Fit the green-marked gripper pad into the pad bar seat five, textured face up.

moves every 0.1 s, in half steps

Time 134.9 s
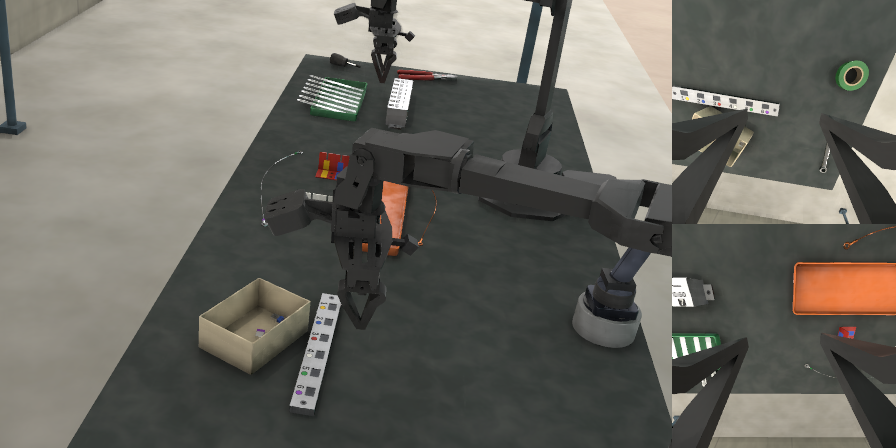C528 R540643692502600499494499400066 L520640460502600499494499400066

R496486501503500504500 L498484502503500504494
L482488513503504506500
L459496531502510510488
L430508554502518512500
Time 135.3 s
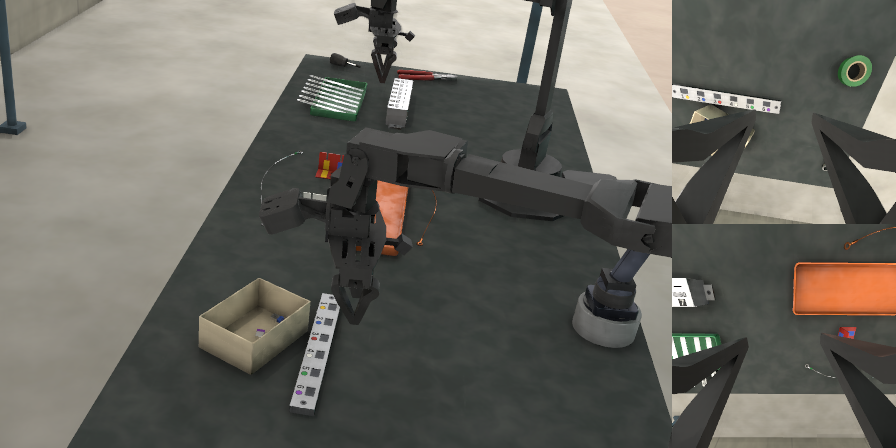C528 R540643692503600499494499400066 L517641462501600499492499400051

R496486501 L407520575501526516487
L395530585501530516500
L391536587501534518483
L389540588501536518500
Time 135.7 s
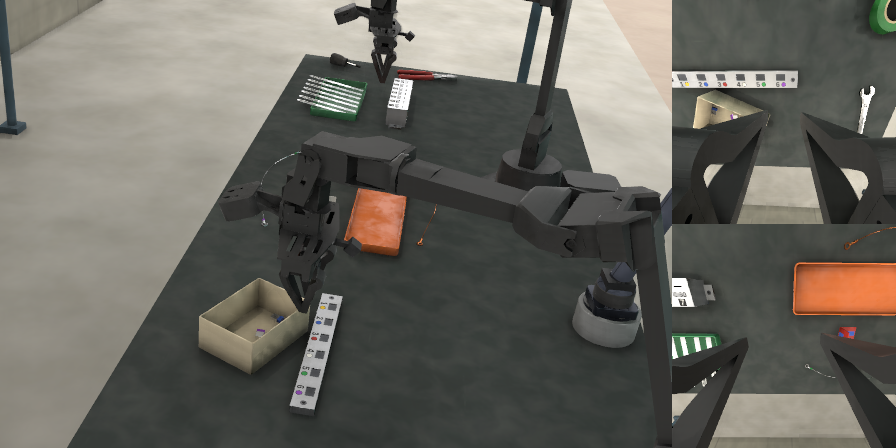C528 R540643692503600499494499400066 L501649474495600498476497403026

L391542587501540520491
L398544582503542520500
L411548574504544522500
L429544559505540519500
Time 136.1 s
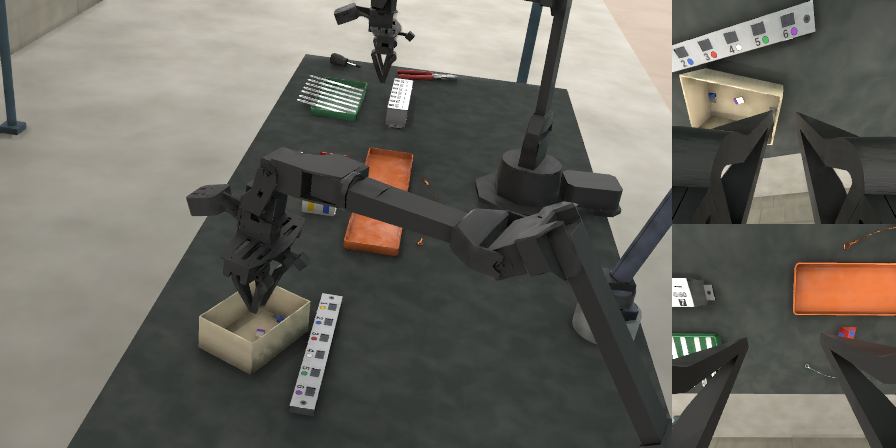C528 R540643692503600499494499400066 L486659485487599500454494411021

L447534546505534517500
L463522533504524513500
L475512522506514511500
L483504517506508509500
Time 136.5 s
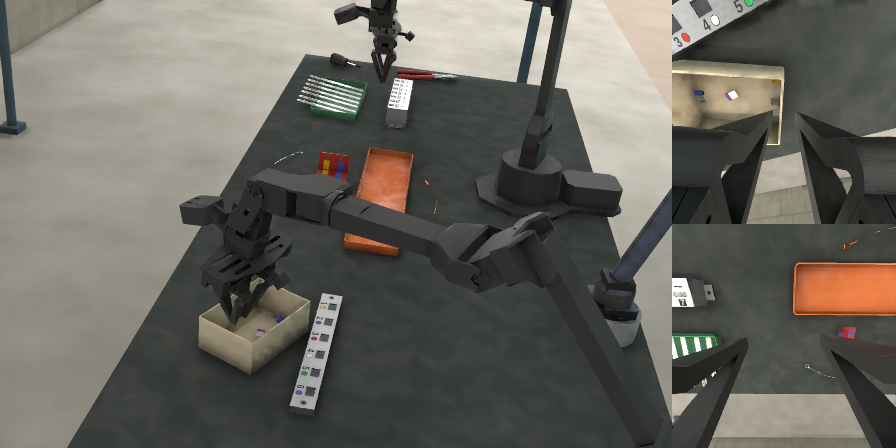C528 R540643692503600499494499400066 L481666489482598503444493417021

L488496514
L493496509
L497494507
L499490506
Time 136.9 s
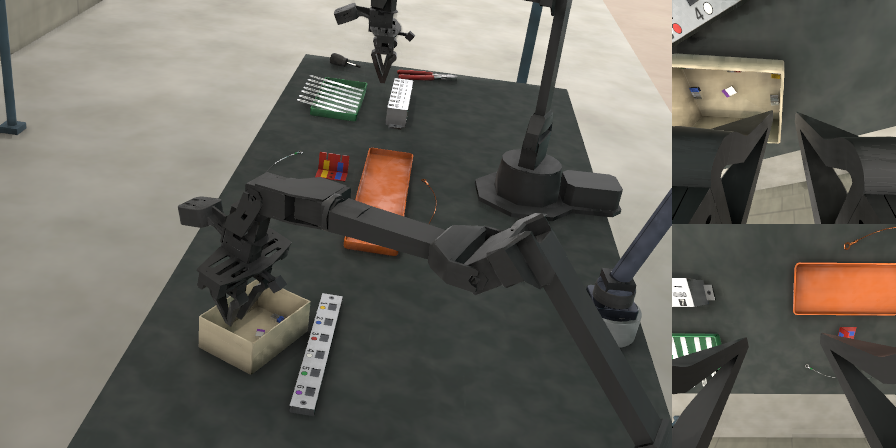C528 R540643692503600499494499400066 L480668490481598504444493418021

hold
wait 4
L503506508502502500500
L508522511502500498500
L508534511
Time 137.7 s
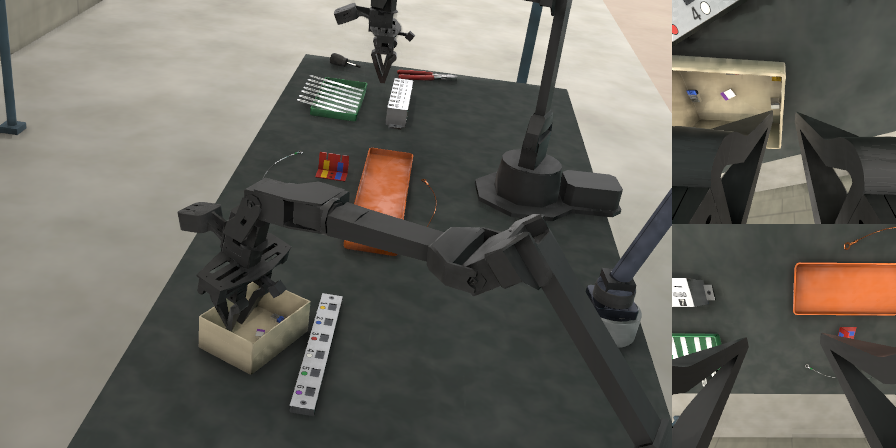C528 R540643692503600499494499400066 L480671490482598504443493418021

L508532511
L504522511
L502514510
hold
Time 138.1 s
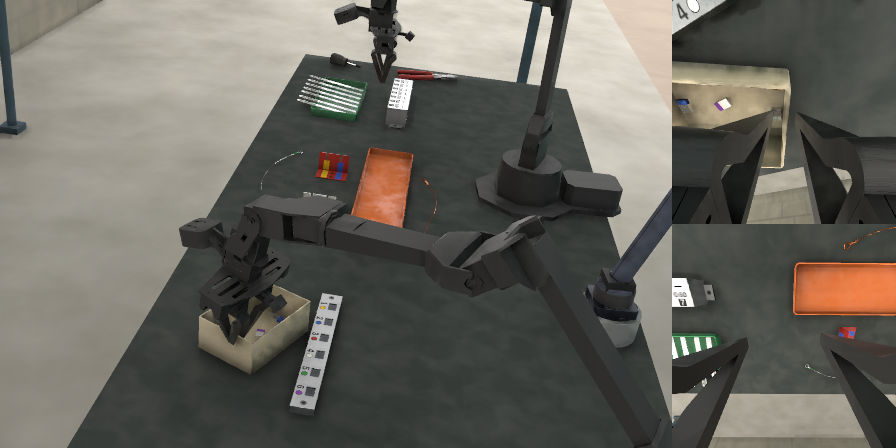C528 R540643692503600499494499400066 L481676491483598504443494418021

hold
hold
hold
L499488506502500502480
hold
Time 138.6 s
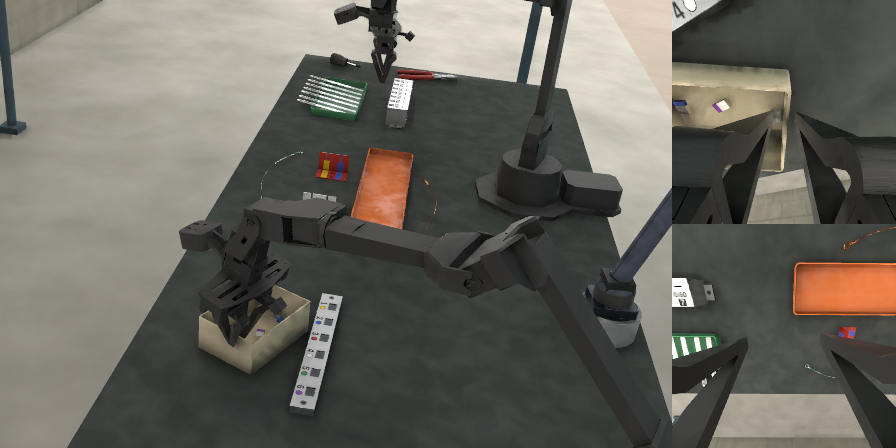C528 R540643692503600499494499400066 L481677491483599504443494418016

hold
hold
hold
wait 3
L499468494503494506500
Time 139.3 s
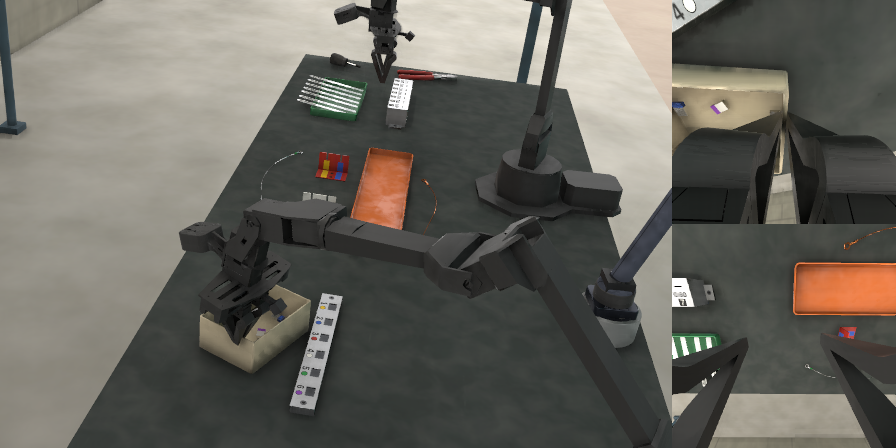C528 R540643692503600499494499400066 L481677491484599504443494418003

L501454480506488509500
L505452469506482509500
L504452461506482509500
L504454461506482509500
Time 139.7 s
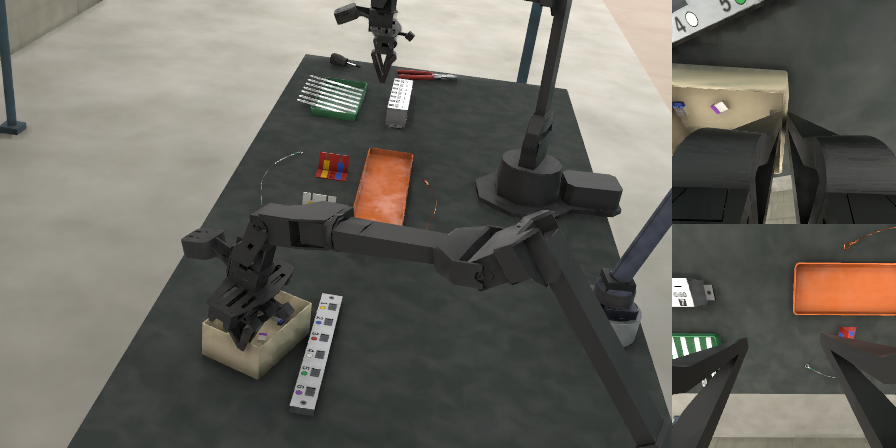C528 R540643692503600499494499400066 L484677487483599503450494414003

L502454463506482509500
L501456469506484509500
L498456478506488509500
L495456485
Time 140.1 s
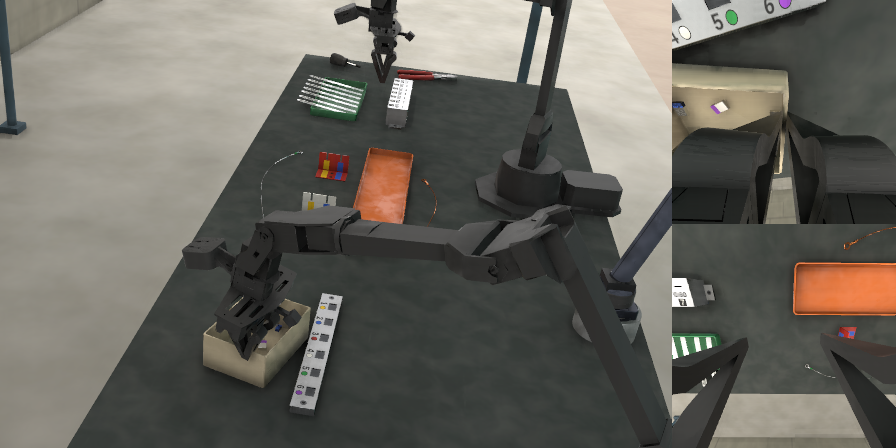C528 R540643692503600499494499400066 L485677482483598502456494410003

hold
hold
hold
L490456500506498509520
hold
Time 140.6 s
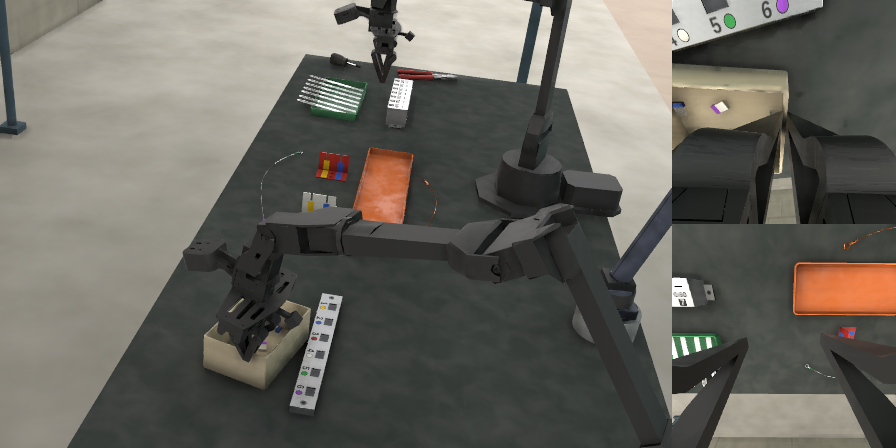C528 R540643692503600499494499400066 L486677482482598502457494410005

hold
L490452500
L488430500
L487406504506500509500
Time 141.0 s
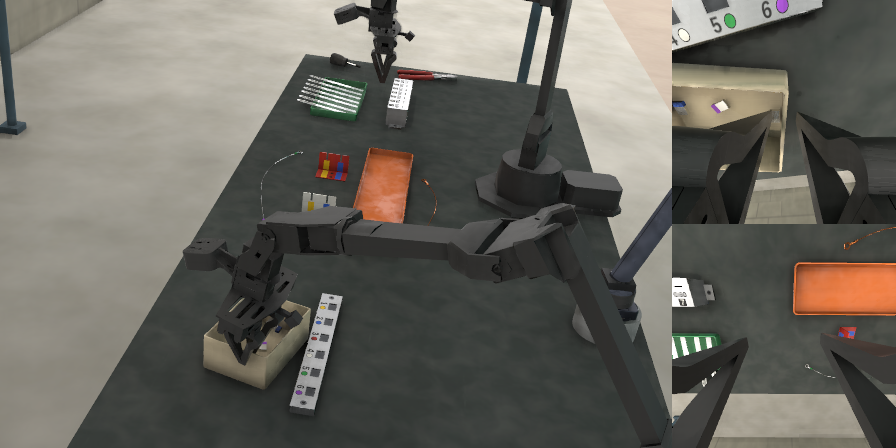C528 R540643692503600499494499400066 L486677481483598501457494410023

L496404523511506502500
L510420545517514495490
L521442563524518486500
L527460575527522481489
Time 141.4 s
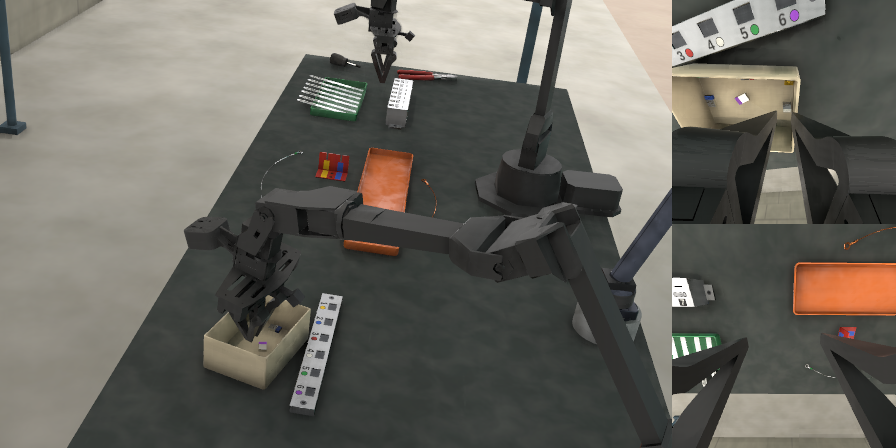C528 R540643692503600499494499400066 L487669485488599507453501412013

L530478580529524477500
L532488582531526477500
L532490582531524477500
L531492578531524477500
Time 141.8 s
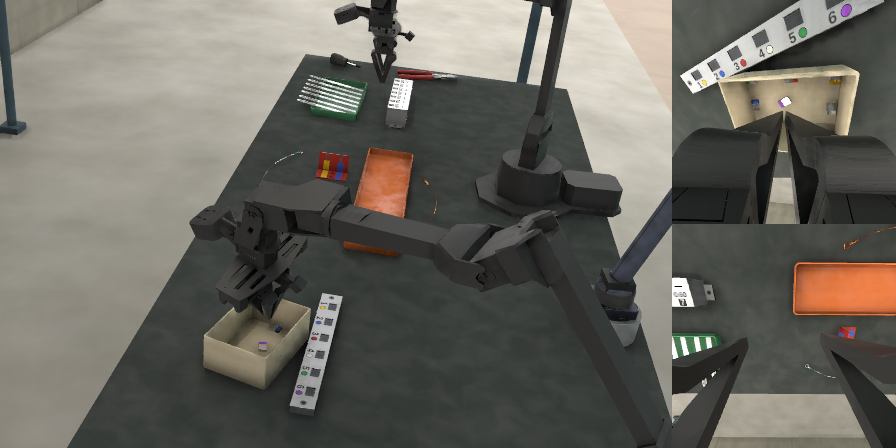C528 R540643692503600499494499400066 L492670496505598522443520420002

L528492570527520479500
L525492561522518484500
L519488550518514489500
L513486540515512493500
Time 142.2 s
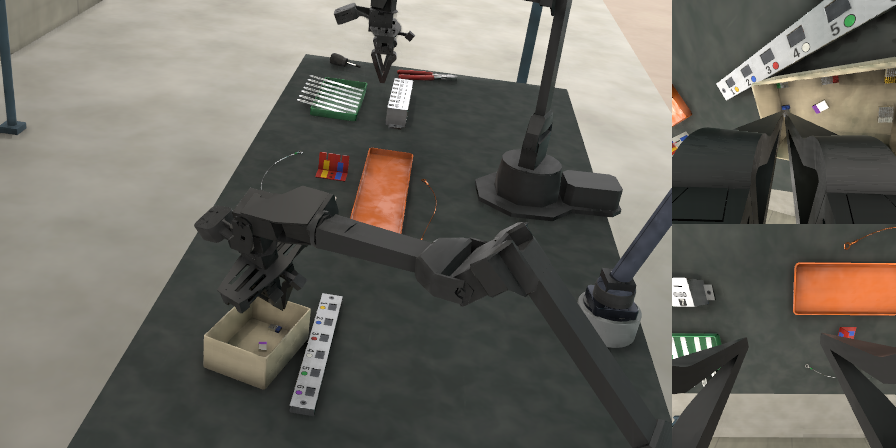C528 R540643692503600499494499400066 L497672505519593531440536429002

L507482531
L502480524510506500500
hold
hold
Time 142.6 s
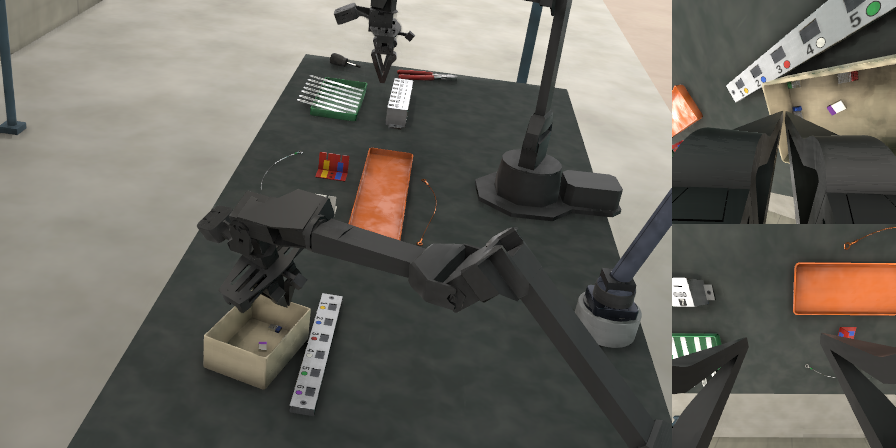C528 R540643692503600499494499400066 L498673508523591533439540432002

hold
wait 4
L508498509502500500500
L516520511499500494500
L524538512498500490500
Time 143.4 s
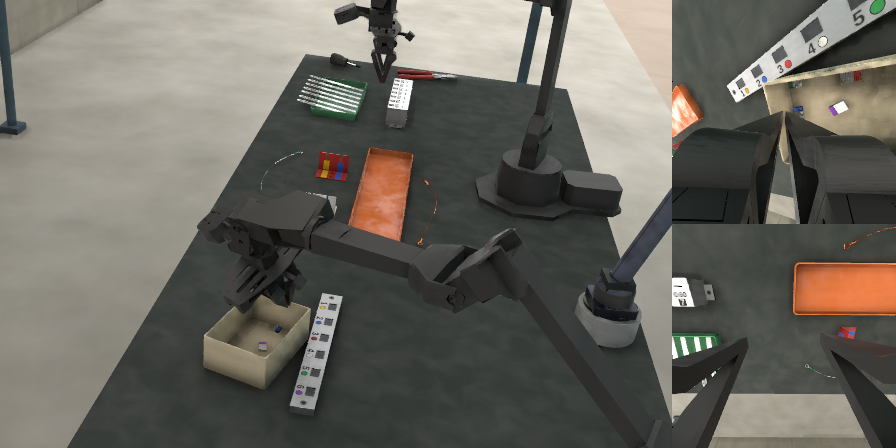C528 R540643692503600499494499400066 L499674508524591534439541432002

L529548513496500489500
L525540514498502490500
L519532515
L514520512
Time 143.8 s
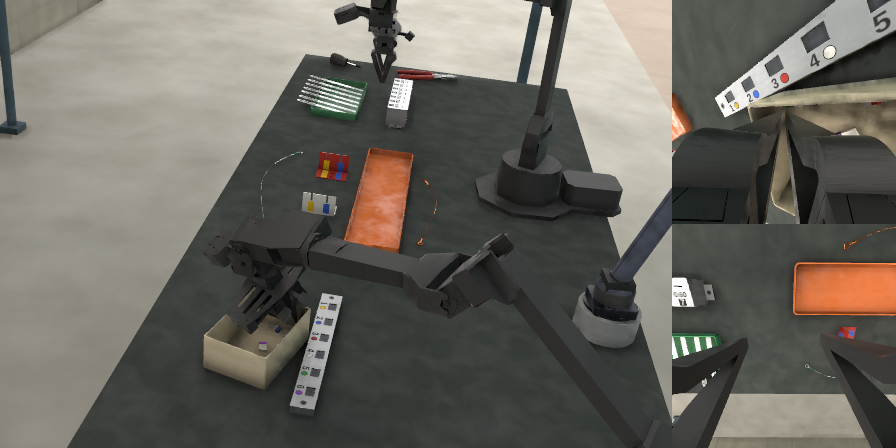C528 R540643692503600499494499400066 L502683509530590531442543431002

L508512511
L506504509
L501498508
hold
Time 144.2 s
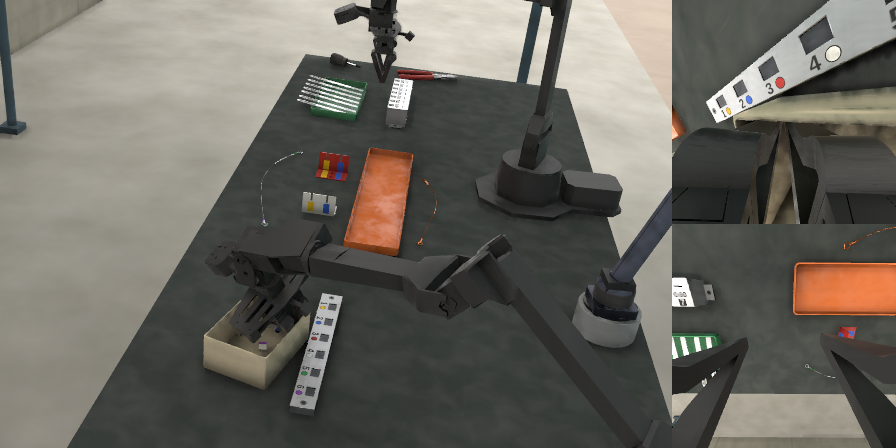C528 R540643692503600499494499400066 L503686509530590531442543431002

hold
L494492501502502502508
L489492494500500502516
L484490489
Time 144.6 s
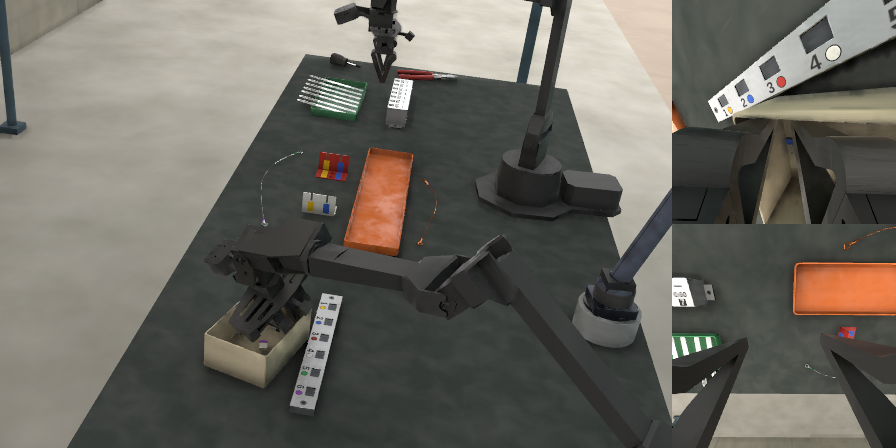C528 R540643692503600499494499400066 L503686509530590531442544431015

L484492487499500504515
L484492487
L484494487499500504511
L481492483
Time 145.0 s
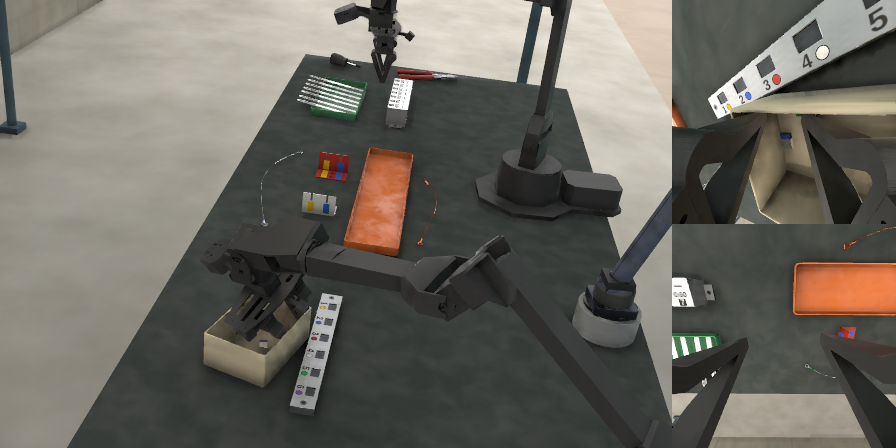C528 R540643692503600499494499400066 L502685508530590531442543431033

L483494485
hold
L484490487499500504500
L482460491494494511500
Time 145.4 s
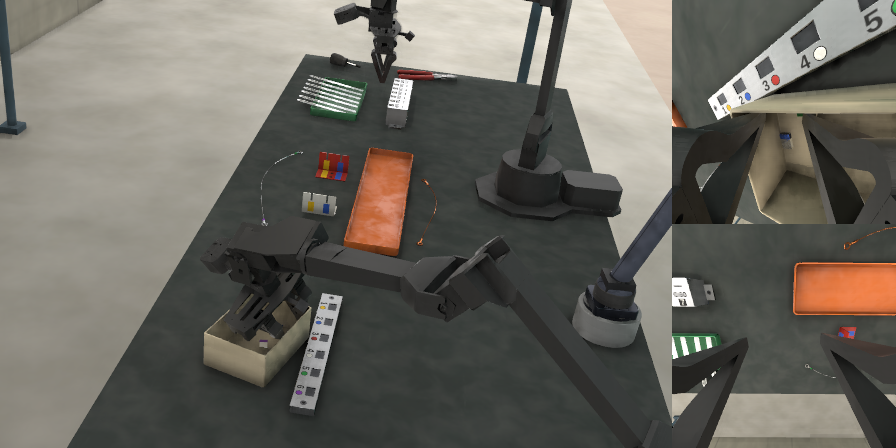C528 R540643692503600499494499400066 L502684508530590530442543431034

L481432495489488520500
L481422495482482525500
L484420499479482530496
L490426504477484530500
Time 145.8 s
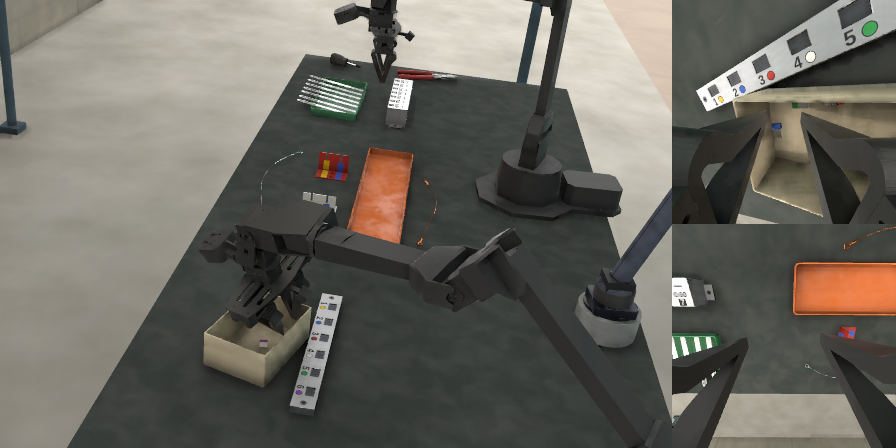C528 R540643692503600499494499400066 L499680505519596521446528421031

L490434504474484529500
L490436502474482529500
L486438500474482529496
L486448498478484526500
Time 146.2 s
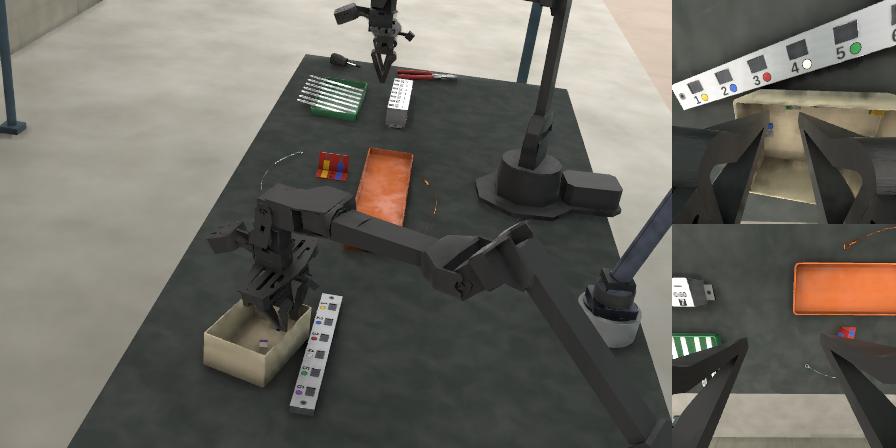C528 R540643692503600499494499400066 L499678504508600504452507412027

L488462500479486522500
L490470502485490517500
L492474503488492514500
hold
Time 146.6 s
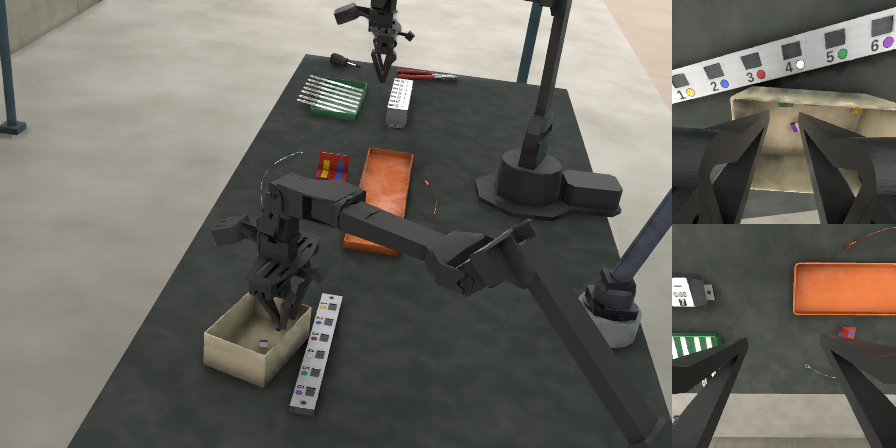C528 R540643692503600499494499400066 L498677503501600494457495410027

L495478505
hold
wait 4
L495490505503498504500
L497502505501498504500
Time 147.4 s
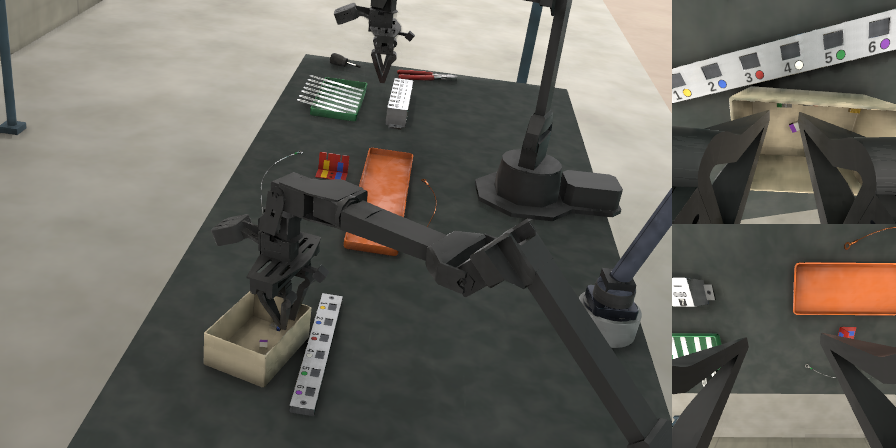C528 R540643692503600499494499400066 L498677503501600493458494410027

L497510505501496504500
L499514504501496504500
L501516504503496504500
L501516504503496504500
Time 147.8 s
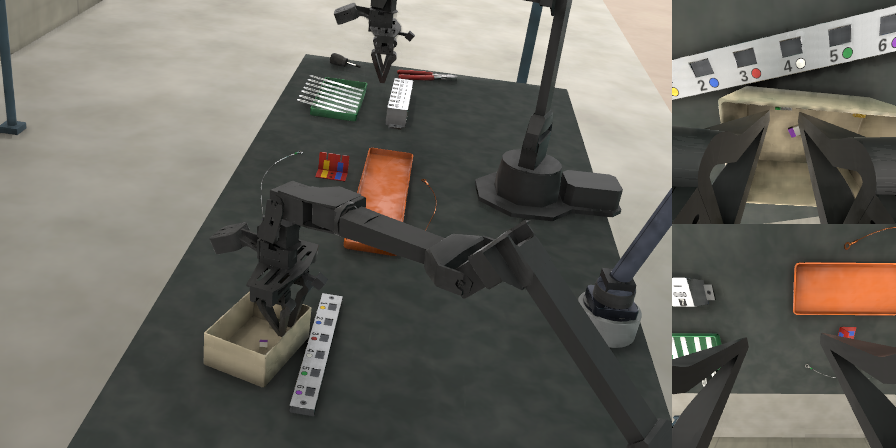C528 R540643692503600499494499400066 L498681503500600492460493409027

L499512506
L499508506
L499504506
L499502504
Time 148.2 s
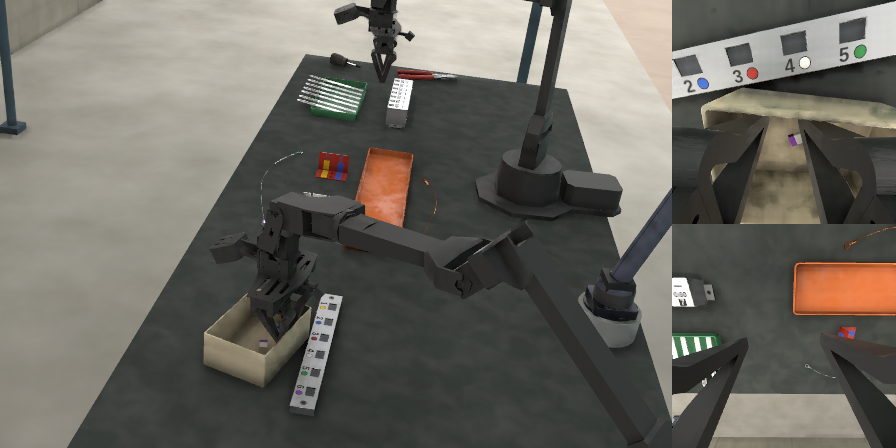C528 R540643692503600499494499400066 L498684503500600492461493408027

hold
hold
hold
hold
L499488504502500502474
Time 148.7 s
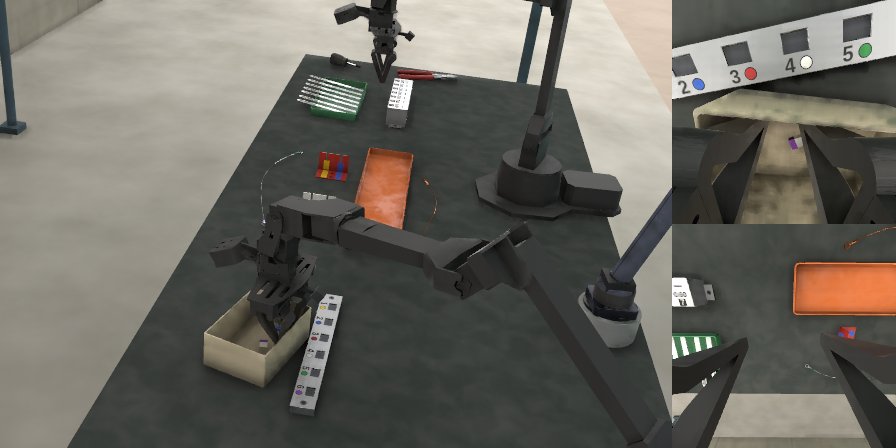C528 R540643692503600499494499400066 L498685503500600492461493408027

hold
hold
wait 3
L485448494505496507500
L470410481510490510500
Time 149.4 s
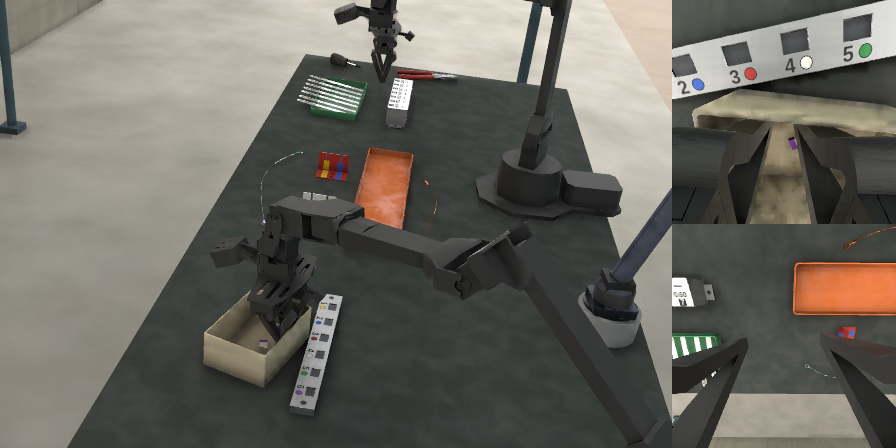C528 R540643692503600499494499400066 L498686503500600492461493408017

L463370464515484516500
L465338449522478521500
L497348436524474524500
L537388433524474524500
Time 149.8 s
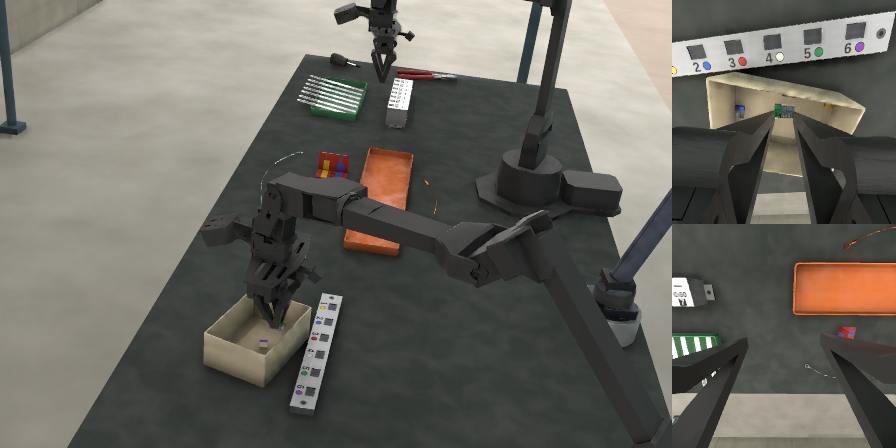C528 R540643692503600499494499400066 L495671495495600498470496405017

L566452446522478523500
L573508463518484521500
L557538480
L539542493
